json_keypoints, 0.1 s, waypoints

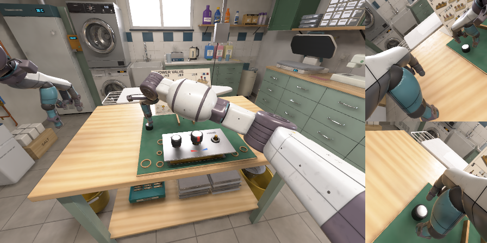R 893 62 81, 0 1 -100, 96 26 1, 41, tips 21 16 153, 22 100 154, 9 54 93. L 724 312 236, 1 -1 -100, -99 16 -1, 58, tips 22 -4 153, 22 -112 154, 9 -54 93. Base. Head -10 33. Camera 239 -16 479, 83 -14 -55, -17 -99 0
{"right": {"points": [892.8, 60.5, 200.7, 863.6, 54.0, 80.5, 922.8, 70.1, 80.9], "thumb": [21.2, 15.5, 152.6], "index": [21.6, 100.2, 154.4], "middle": [8.9, 54.3, 92.5]}, "left": {"points": [723.5, 312.3, 355.7, 685.8, 317.9, 235.4, 762.8, 305.3, 236.0], "thumb": [21.5, -4.4, 153.2], "index": [21.7, -111.6, 154.2], "middle": [8.6, -54.1, 92.7]}, "base": [0.0, 0.0, 0.000], "head": [-0.173, 0.577]}

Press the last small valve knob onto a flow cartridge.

{"right": {"points": [902.3, 61.6, 180.2, 873.4, 55.1, 59.9, 932.7, 71.3, 60.5], "thumb": [21.7, 15.4, 152.6], "middle": [8.9, 54.7, 92.3]}, "left": {"points": [723.6, 312.7, 355.5, 685.7, 318.2, 235.2, 763.0, 305.6, 235.8], "thumb": [21.6, -4.6, 153.1], "index": [21.5, -111.1, 154.2], "middle": [8.6, -54.2, 92.2]}, "base": [0.3, -0.1, 0.000], "head": [-0.173, 0.579]}
